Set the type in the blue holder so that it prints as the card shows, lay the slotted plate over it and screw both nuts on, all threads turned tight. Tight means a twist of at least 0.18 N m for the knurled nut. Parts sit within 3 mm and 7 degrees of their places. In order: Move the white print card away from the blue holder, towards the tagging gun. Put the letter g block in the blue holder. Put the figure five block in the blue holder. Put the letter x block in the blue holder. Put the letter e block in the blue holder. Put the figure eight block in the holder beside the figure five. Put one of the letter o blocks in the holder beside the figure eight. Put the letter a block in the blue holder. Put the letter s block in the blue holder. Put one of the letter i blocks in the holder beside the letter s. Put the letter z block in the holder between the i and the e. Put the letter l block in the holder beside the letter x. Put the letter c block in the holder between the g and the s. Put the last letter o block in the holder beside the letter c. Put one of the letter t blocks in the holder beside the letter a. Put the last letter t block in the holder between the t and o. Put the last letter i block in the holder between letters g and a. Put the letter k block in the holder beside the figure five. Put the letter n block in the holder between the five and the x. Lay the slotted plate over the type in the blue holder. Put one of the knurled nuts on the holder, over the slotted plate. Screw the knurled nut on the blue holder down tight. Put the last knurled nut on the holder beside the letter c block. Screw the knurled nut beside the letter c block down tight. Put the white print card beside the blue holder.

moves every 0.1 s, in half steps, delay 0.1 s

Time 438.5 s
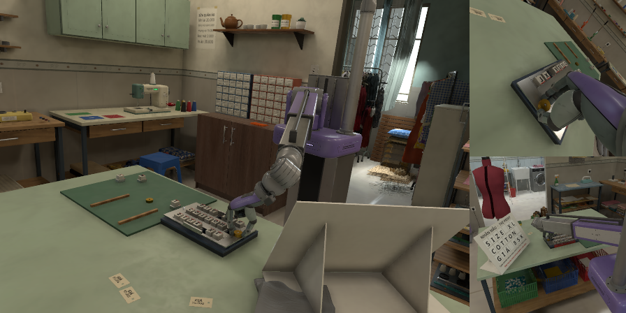C516 R513618466500600500405500532021t517529621i524565623m505565622r492529566l483531557e547563485

R496474507500424500500t499495500i500505500m500505501r500500503l500500503
R497478509499412499500t498495500m501504501r499501506l500500505
R500490506499414499500t499497501i500502500l500501510
R499496504499440501500m501500500l500501506
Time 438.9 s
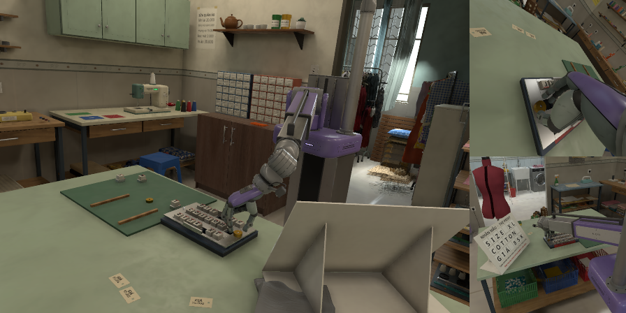C516 R512615467500600501401500484029t516526621i524570623m505569622r492529569l483531559e546559498

R499496501499470501500r500501503
R499496501497490500500r500501503l500500502
Rr500501503l500500503
Rr500501503
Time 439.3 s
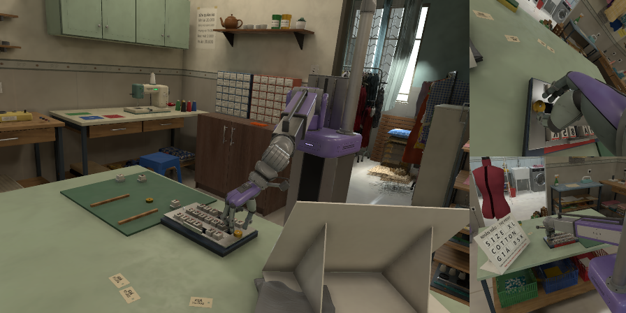C516 R512614467500600500410500457030t516525622i524570623m506570623r491530574l482531565e544559506

Rr500501503l500501502
Rl500501502
Rl500501503
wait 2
R504500499l500500501
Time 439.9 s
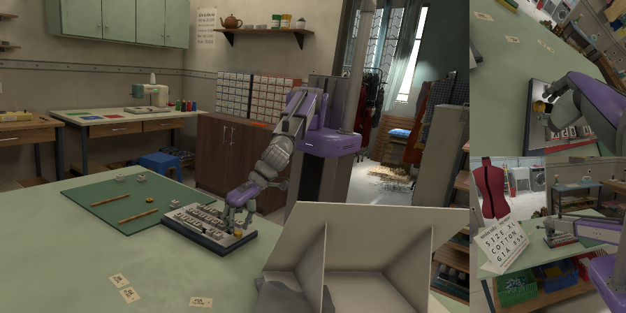C516 R512614467500600500409500457030t516525622i524570623m506570623r491532578l482532570e544559506

R506502494
R504506496
R500510500
R500512503
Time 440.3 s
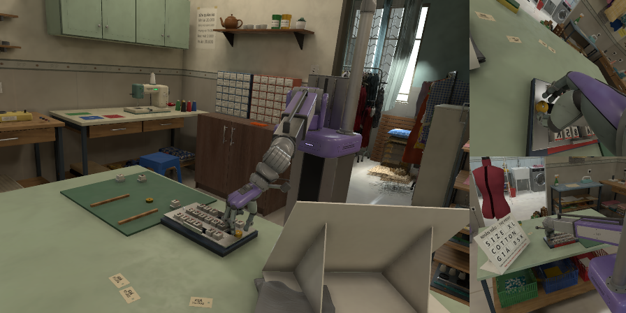C516 R513615466500600500409500457030t516525622i524570623m506570623r491532579l482532570e544560505

R500510503
R500508503
hold
R499502501
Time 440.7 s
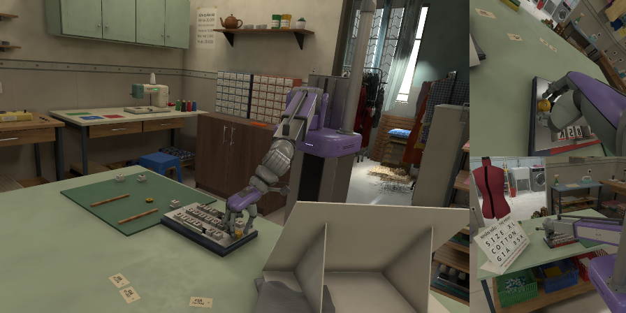C516 R513618466500600500410500457030t516525622i524570623m506570623r491532579l482532570e544562505

R499502501t499503500i500497500m500497500
Rt499506500i500494500m500494500
Rt500510500i500491499m500491500
Rt500511500i500495500m500496500
Rt501505498i499497499m500498498r500500499
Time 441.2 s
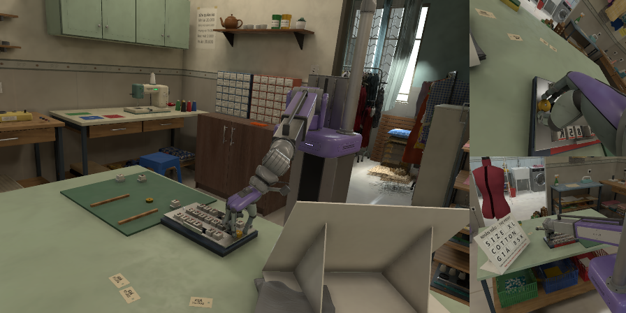C516 R513617466500600500409500457022t515528622i524565623m506565623r491532579l482532570e544562505

Rt502517492i498490497m499491495r500499496l501500497
Rt504529485i497483494m499484492l501499496
Rt504531485i497482494m499483493r500499496l502499496
R500500503500514500500t505531485i497481494m500483493r500499496l501499496
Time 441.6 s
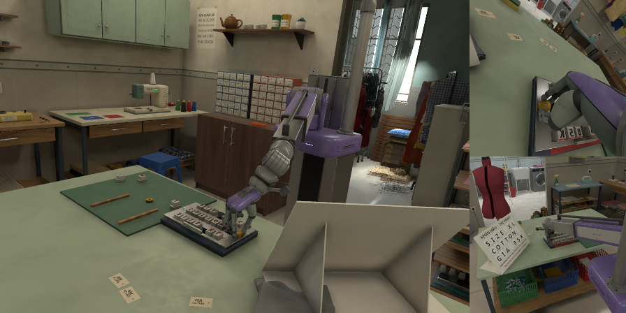C516 R513618466500600500410500457017t515532621i524564623m506564622r492531576l482532567e544562505

R500500503500538500500r500499496l501500496
R500500503500558500500r500499496l501499496
R501500501500564500500r500499496l501500496
R501500501500566500500r500499496l501500496
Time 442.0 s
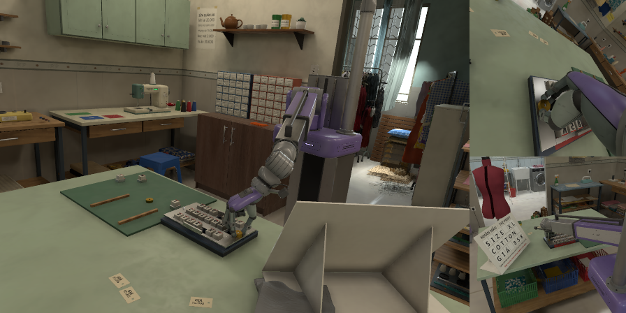C516 R513618466500600499402500479016t514532621i525563623m508564622r492530572l483531562e546562500

R501500501500566500500
R501500501501568499500t506531484m497483492r500499496l500500498
R500500503501568499500
R500500503501552499500r500500496l500500499
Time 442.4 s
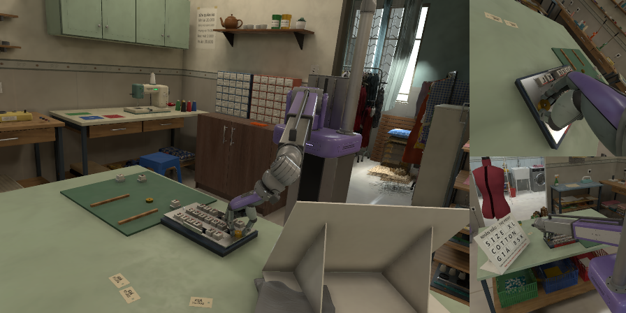C516 R513618466500600499403500526016t515532621i525563623m507563622r492529568l484531558e547562487

R500500503500526500500
R500500503500508500500i496481494m500485494r500500497
hold
hold
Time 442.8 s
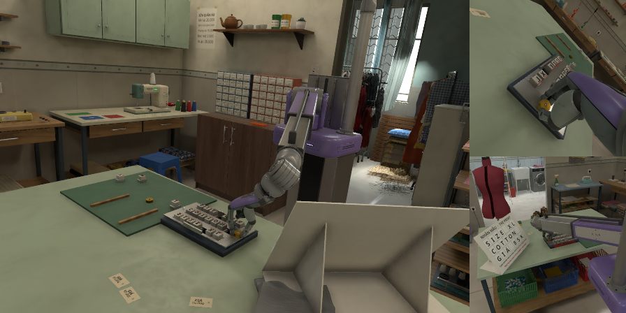C516 R513618466499600499412500548015t517532621i525563623m505562622r492528565l483531557e546563480

R500500503501494499500t501516494i497491498m500493497r500500499
R500500503500488500500t500501500i500501500m500500499r500500501
R500500503500480500500t500499500m500501500
R500500503500476500500m500501500
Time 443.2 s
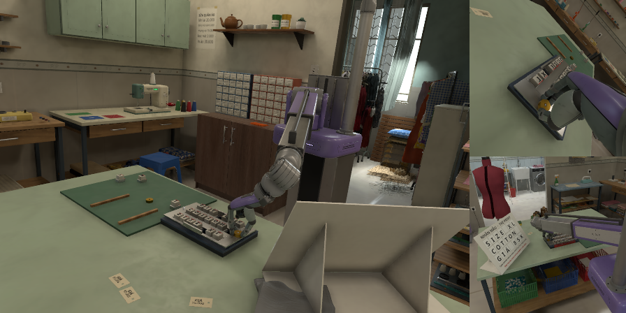C516 R513618466500600500410500544017t518531621i525564623m505563622r492528565l483531556e546563481

R500498503500474500500t499500500i500501500m500501500r500500499
R500496503499470499500t499500500m500502500
R500496503499448499500t499496499i500505500m500506500r500501500
R499496501500424500500t498494500i499506500m501508501r500500503l499500506
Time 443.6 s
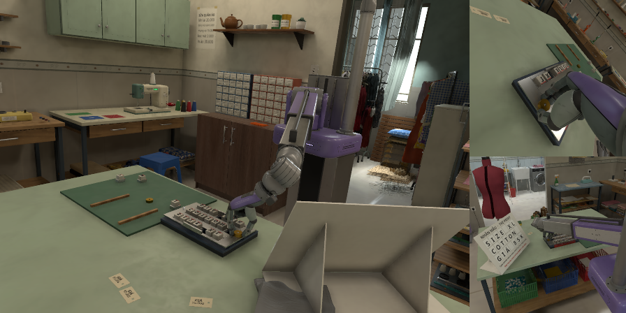C516 R513618466500600500404500527020t517530621i526566623m505564622r492528566l484531557e547562486

R500496503499412501500r499502506l500499507
R501496501497414500500t499498501i499502500m501502501r499502506l499501509
R500498503497440500500t499500501i499499500m501499500r499502505l500501504
R500502503499468501500r500501503l500501503
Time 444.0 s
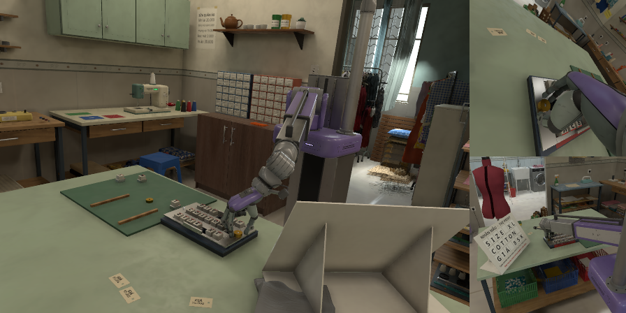C516 R513618466500600501404500470032t516524621i525571623m506571623r492530572l483530563e546562501

Rr500501503l500501502
Rl500501502
R497502503r500500502l500501502
Rt499503500i500497500m500497500r500500502l500501504
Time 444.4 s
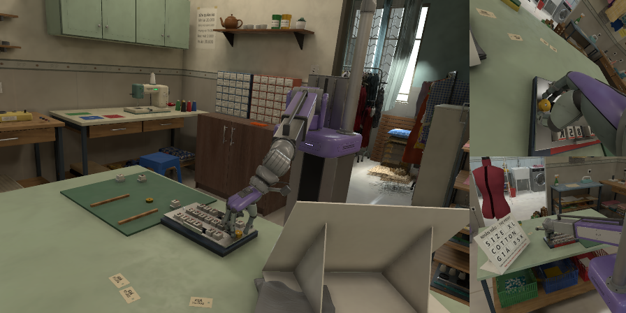C516 R513618466500600500410500457030t516525622i524570623m506570623r491531576l482532567e544562505

Rt499506500i500493500m500493500
Rt499510500i500490499m500491500
Rt499510500i500494499m500498500
Rt500502499i499497500m500498499r500500499
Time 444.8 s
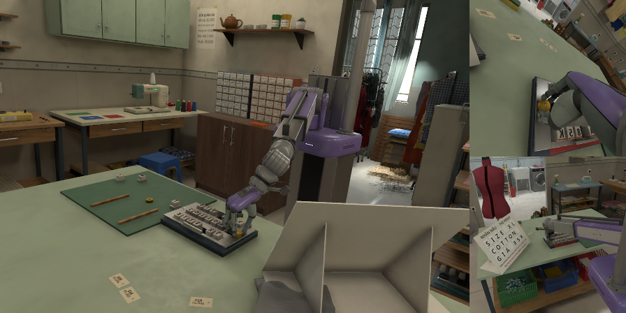C516 R513617466500600500410500457020t515530622i524564623m507566624r491531579l482532570e544562505

Rt501514494i498492498m499492496r500499496l501499498
Rt503526487i497484496m499484493l501499496
Rt504532484i497481494m499482492r500499496
R500502503500514500500t504530484r500499496l502499496
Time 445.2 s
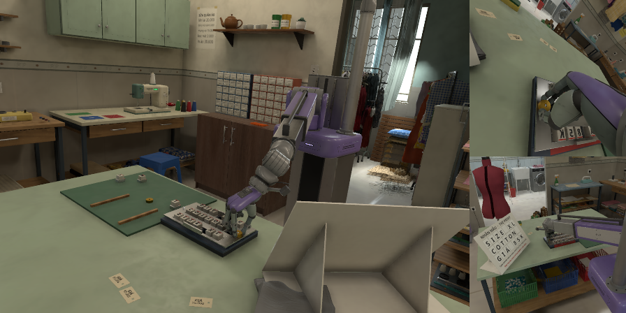C516 R513618466500600500410500457016t515532621i524563623m506565622r492531576l483531567e544562505

R500502503500540500500t504532484i497480494m499481492r500499496l501500496
R500500503500558500500r500499496l501500496
R500500503500566500500t505531484r500499496l501499496
R500502503500566500500i495482494m500484492r500499496l501500496
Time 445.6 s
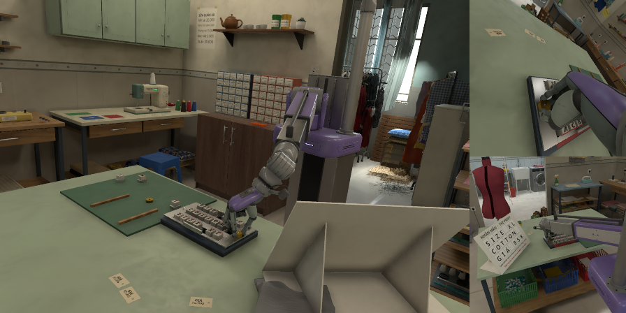C516 R513618466500600499401500485014t514533621i526561623m505563622r492530571l483531562e546562499

R500502503501568499500t506527487i495485495m501486494r500499496
R500500503501568499500t505526488m501487494r500499496l500500498
R500500503500566500500t505529486i496482494m501486494r500500496l500500498
R500500503500552500500t505532483i496479493m500484493r500500496
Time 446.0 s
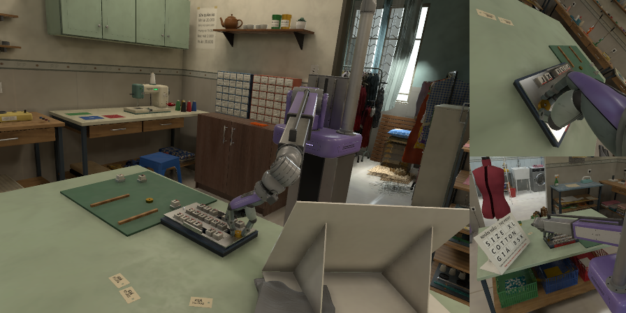C516 R513618466500600499405500531015t515532621i524563623m506563622r492528567l484531558e547562487

R500500503501528499500
Rr500500497
hold
hold
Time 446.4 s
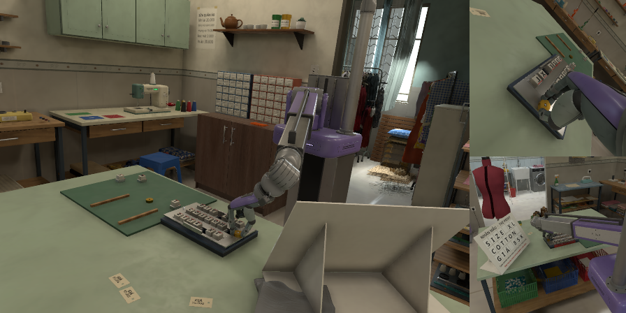C516 R513618466500600500412500547015t516533621i525562623m506563622r492528565l483531556e545562480

R500500503500496500500t502517493i498490497m500492496r500500499
R501500504500488500500t500499500i500499500m500499500r500500501
R500500503500480500500i500501500m500501500
R500500503500476500500m500501500
R500498503500474500500t499500500i499500500m500502500r500500499
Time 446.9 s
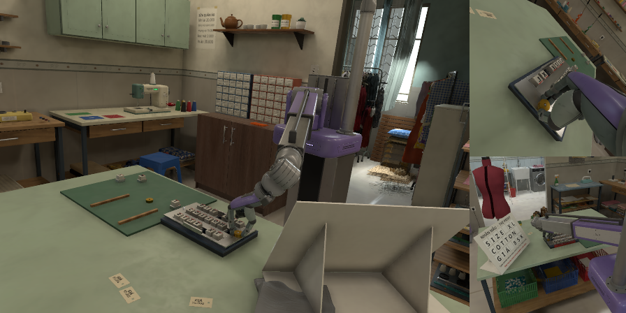C516 R513618466500600500408500540018t516530621i525564623m506563622r492528566l483531556e546562482

R500496503500470500500t499500500i500501500r500500499
R499496501500450500500t499496499i500505499m500506500r499500500l500500501
R500496503497426500500t499493500i500510500m501508500r500500503l500500506
R500496503497412500500t499493500i499505499r499502506l500499507
